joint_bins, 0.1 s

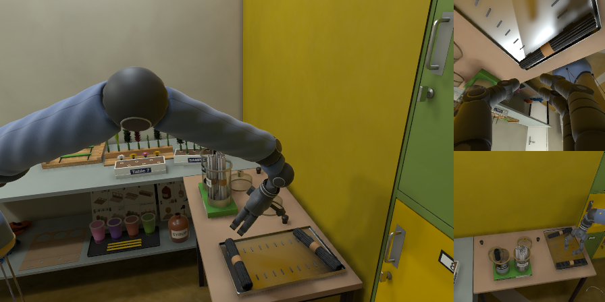R joints -4 116 -34 87 -38 57 -75, 514 -825 927, 14 50 -85, -99 12 -9, 37, tips 0 -31 177, 15 29 178, -15 30 178. Torso joints 623. Base. Camera -382 -1161 1603, 84 37 -39, 39 -92 -2

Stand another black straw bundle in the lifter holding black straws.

139 126 110 129 141 127 155 62 128 128 128 128 128 128 128 128 128 129 128 128 128
